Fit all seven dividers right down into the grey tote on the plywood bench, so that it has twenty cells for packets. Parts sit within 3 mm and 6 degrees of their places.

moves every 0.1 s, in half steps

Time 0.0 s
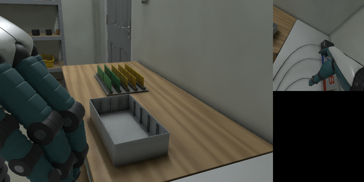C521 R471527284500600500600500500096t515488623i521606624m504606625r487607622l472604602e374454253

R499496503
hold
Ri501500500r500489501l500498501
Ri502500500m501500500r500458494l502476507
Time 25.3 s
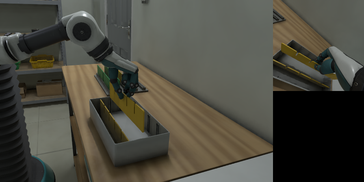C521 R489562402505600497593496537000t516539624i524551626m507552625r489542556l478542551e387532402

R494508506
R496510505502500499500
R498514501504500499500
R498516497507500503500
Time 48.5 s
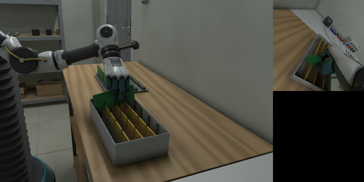C521 R485573423500600492539493408000t514538624i523552625m506553625r490543555l478541551e397548448

R497482502496506512500
R498484501494506513500
R498486501496504512500m499494496
R499486498496504512500
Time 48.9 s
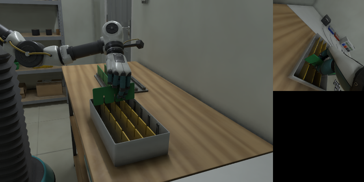C521 R485570423491599489537493407000t514539624i523552625m506553625r490543555l478541551e401543451

R497488499496506512500
R497488499495506510500
R498490501
hold
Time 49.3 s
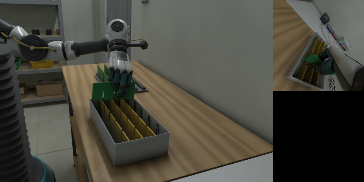C521 R485569423483598487534493406000t514539624i523552625m506552624r490543555l478541551e404538453

Rm500495498
hold
hold
R501500504500496500500
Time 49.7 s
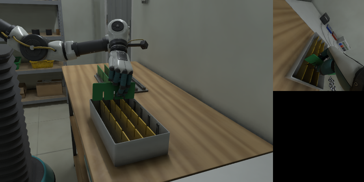C521 R485569423483598487534493406000t514539624i523552625m506553625r490543555l478541551e404538453

R504504507501492502500
R503508505
R499508503502496499500
R499510503
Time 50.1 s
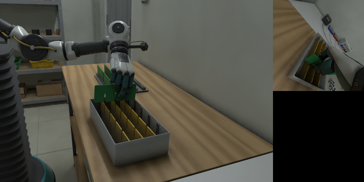C521 R486571423483598487538494408000t514539624i523552625m506553625r490543555l478541551e404538454

R501510502
R499508503501500497500
R497510502503500493500
R494514502505500490500
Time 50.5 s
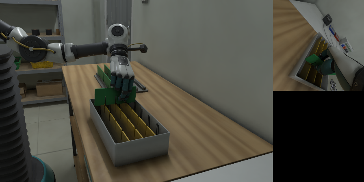C521 R486573423485598488538494408000t514539624i523552625m506553625r490543555l478541551e403539453

R494514499504500488500
R494508499503500491500
hold
hold
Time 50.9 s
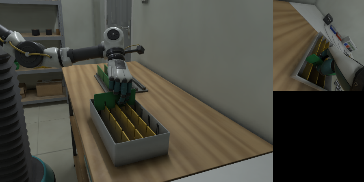C521 R486576423491599491538494408000t514539624i523552625m506553625r490543555l478541551e400544451

hold
R496506501498500501500
R496516501
R496522501498500501500
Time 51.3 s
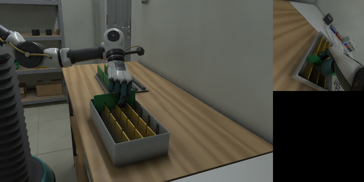C521 R485578423491599490538494408000t514539624i523552625m506553625r490543555l478541551e400544451

R497522499
R497524502
R497530502
R499530503
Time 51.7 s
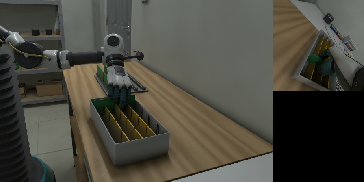C521 R485582423491599489537493407000t515538624i523551625m506552625r490543555l478541551e399545451

R499530503
R499524503t500511496
R499522503
R501516504
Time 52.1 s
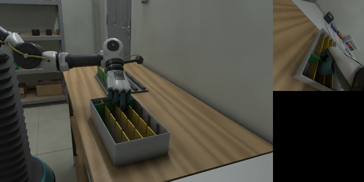C521 R485585423493599489537493407000t516538624i523551624m506552625r490543555l478541551e399545451

hold
Rt498511496m500496498
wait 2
R499508503t499506498i500498499m500498499
R499504503t501500500i500501500m499500500
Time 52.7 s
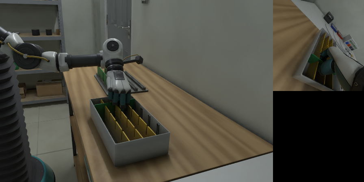C521 R485585423493599489537493407000t516537624i523551624m506552625r490543555l478541551e399545451

R498500501t500498500i500502500m500502500
R498496501t500496500i500505500m500504500
R498490501t499495500i501509500m500508500r500499502l500499501
R498484501t499495500i501511501r500498506l501497503
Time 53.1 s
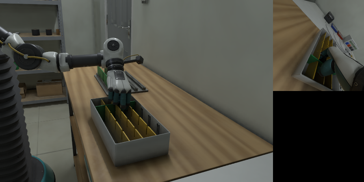C521 R485585423491599490537493407009t516533624i522556624m506558625r490542556l478541552e399546451

R497476502507498496500t499499500i502510501r500499505l501498505
R494470502512496490500i502508501m500503500r500498504
R491470501514496488500r500499505
R494472502512498490500i501502501r500499505l500500502
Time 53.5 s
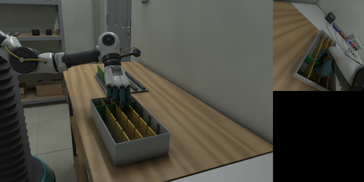C521 R485580423498600497539498408017t515532624i525566625m506562625r490540563l479539556e396548447

R495482503508498495500i500497500r500501503
Ri499496500m500499501r500500502l500500502
Ri499496500
Rl501500502
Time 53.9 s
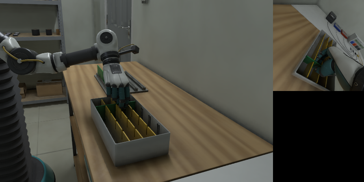C521 R484579423499600499540500408014t515532624i524562626m506561626r490540566l478539559e396549446

hold
R497486499
R497470499m500500499
R497452509502494499500
R496440527502482499500
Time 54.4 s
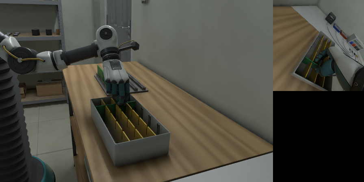C521 R484574424500600500541500409014t515532624i524561626m506561625r490540566l479539559e396548445

R497448550500472500500
R497468576500464500500
R497490590500462500500
R496498596500460500500
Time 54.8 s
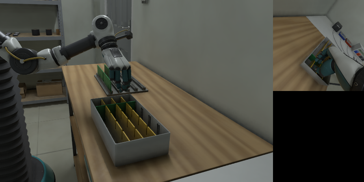C521 R484568437500600500560500420014t515532624i524561626m506561625r490540566l479539559e395550451

R496498596500460500500
R495496594500460500500
R496496593502460499500
R498496595502460499500
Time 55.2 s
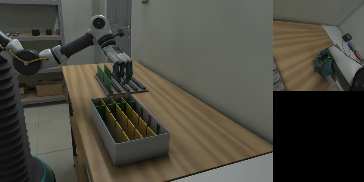C521 R484568456500600500580500440014t515532624i524561626m506561625r490540566l479539559e392553460

R498496595502460499500
R495496594500460500500
R496496596500460500500
R497496598502460499500
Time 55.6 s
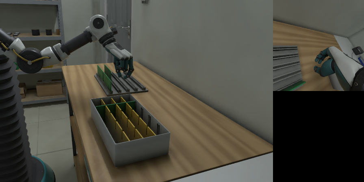C521 R484568476500600500594500465014t515532624i524561626m506561625r490540566l479539559e389553471

R497498598502462499500
R495498601500466500500
R495496594500472500500
R496496574502480499500
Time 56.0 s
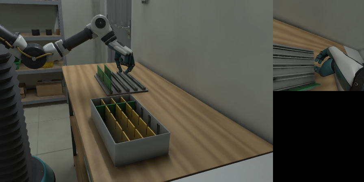C521 R483568495500600500599500489014t515532624i524561626m506561625r490540566l479539559e388550481

R496498545502488499500
R497498521
hold
hold
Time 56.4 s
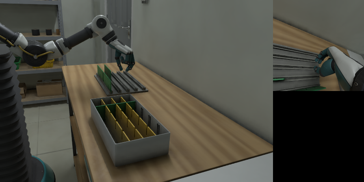C521 R483568501500600500600500494014t515532624i524561626m506561625r490540566l479539559e387549484

hold
B499499504
B494495515
B488489531
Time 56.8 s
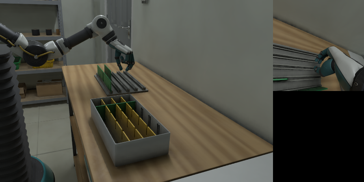C521 R482568505500600500600500497014t515532624i524561626m506561625r490540566l479539559e387549484

B483484547
B479479559
B476476568
B475475572
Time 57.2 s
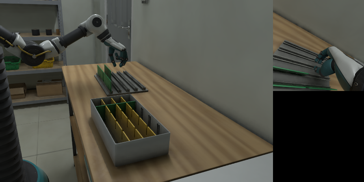C521 R472568522500600500599500515014t515532624i524561626m506561625r490540566l479539559e383550486

B475475571
B477477566
B480480557
B484485544
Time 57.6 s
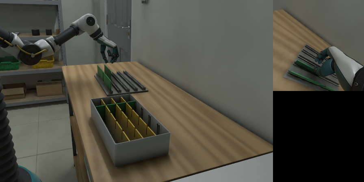C521 R460568539500600500595500532014t515532624i524561626m506561625r490540566l479539559e378549487

B490491528
B496496512
hold
hold
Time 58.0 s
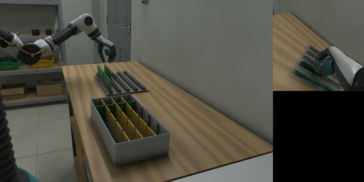C521 R457568543500600500593500536014t515532624i524561626m506561625r490540566l479539559e376549488

hold
hold
hold
hold
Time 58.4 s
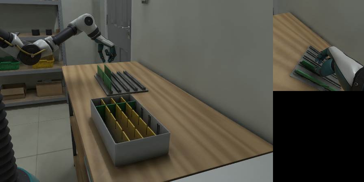C521 R457568542500600500594500535014t515532624i524561626m506561625r490540566l479539559e376549487

hold
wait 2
R497506495
R497518492
R497526492
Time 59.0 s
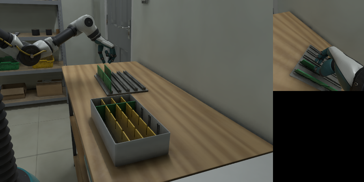C521 R457570542500600500593500535014t515532624i524561626m506561625r490540566l479539559e376550486

R496526498
R497524499
R497522502t500504501i500494500m500496501
R498516501
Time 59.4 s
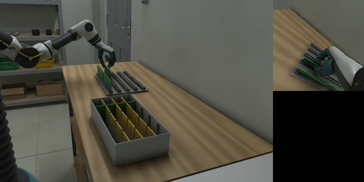C521 R457576541500600500594500535013t515533624i524560626m506561625r490540566l479539559e375552485

R497510499t500505500i500494499m500495500
Rt500506499i500493499m500494499
R497500499t500506500m500494500
Rt500503500i500497500m500495500
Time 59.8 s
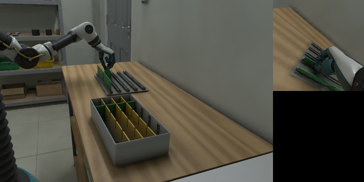C521 R457577541500600500594500535001t515538625i524553626m506554625r490540566l479539559e375553485

Rt501503498i499499499m500500499
Rt501509496i498497498m500499498r500501498l500500498
R497494499t502514495i498495498m500497497r500500497
R497482499m500495498l501500497
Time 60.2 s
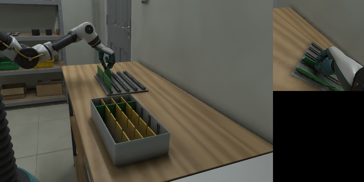C521 R457578541500600500594500535000t515539624i523553625m506554625r490540564l479539558e375553485

R497464499t501512496i499494498r500500497
R496442501t501511496i499493497m499495497r500500497l501501497
R497426502r500500497
R498422501m499494497r500500497l500500498
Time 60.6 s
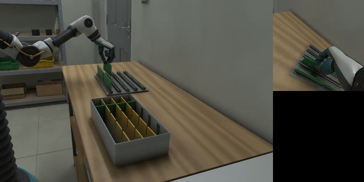C521 R457568541500600500594500535000t515540624i524553625m506554625r490540561l479540555e376550487

R497432499r500500497l500500498
R497458499
hold
Rr500501498l500501498
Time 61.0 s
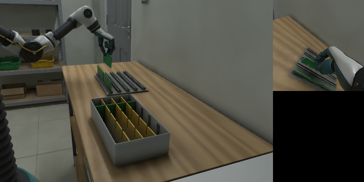C521 R457559541500600500593500535000t515540624i524553625m506554625r490540558l479540553e378547489

hold
hold
R506488470499508498500r499501499l500501499
R515480440497518499500
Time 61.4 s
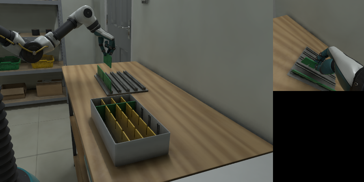C521 R458558538500600500595500532000t515540624i524553625m506554625r490541557l478541551e378547488

R523478411497526499500
R527480399498530501500r500502499
R529488390497532499500
R529492390497534499500
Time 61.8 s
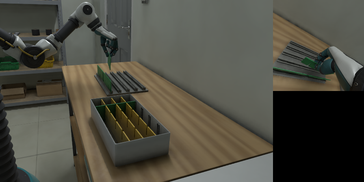C521 R464556517500600499599500511000t515540624i524553625m506554625r490543556l478542551e384551479

R529496390497534499500
R529496390497534499500
R529498390497532499500
R530496389497532499500
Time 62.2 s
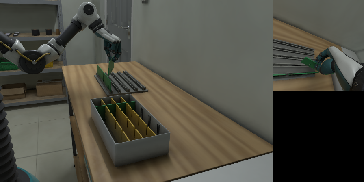C521 R471556494500600497599500488000t515540624i524553625m506554625r490543556l478542550e391554465

R530496389496534501500
R529494390496534501500
R529494390497534499500
R529494390497532499500
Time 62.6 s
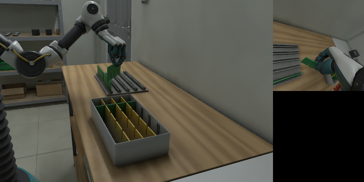C521 R477556472499600496594500465000t515540624i524553625m506554625r490543556l478542550e398553449

R529496388497534499500
R529496390497532499500
R530496389497534499500
R529496390497534499500
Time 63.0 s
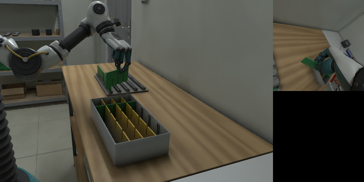C521 R484556449498600495583499444000t515540624i524553625m506554625r490543556l478542550e403548431

R529496390496534498500
R529496390496532498500
R529494390497532499500
R529494388497534499500
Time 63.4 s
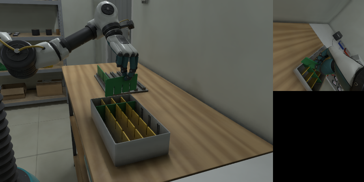C521 R490556427497600493568498426000t515540624i524553625m506554625r490543556l478542550e406541418

R529496388497534499500
R530496389497534499500
R529498390497532499500
R527502391496530498500
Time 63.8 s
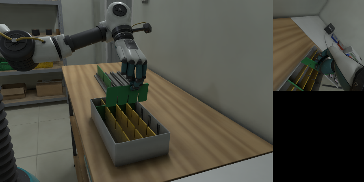C521 R497556404495600493549497413000t515540624i524553625m506554625r490543556l478542550e410533413

R526508394496526498500
R526512401497522499500
R521512422497516499500
R511510447497510499500
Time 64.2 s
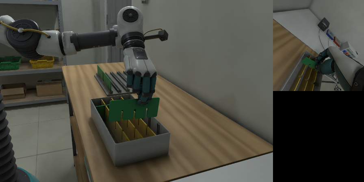C521 R502559385494600493535496406000t515540624i524553625m506554625r490543556l478542550e415525418

R502504475
hold
R497496502499500498500
hold
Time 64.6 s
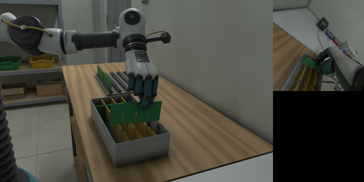C521 R503560383494600493534495406000t515540624i524553625m506554625r490543556l478542550e416523420

R494496502499500498500
hold
hold
hold
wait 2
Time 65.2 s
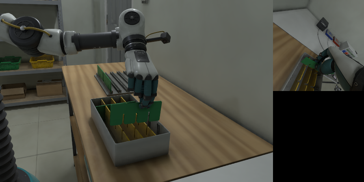C521 R503560383494600492534494406000t515540624i524553625m506554625r490543556l478542550e416523419

R491494501
R489494502
hold
hold
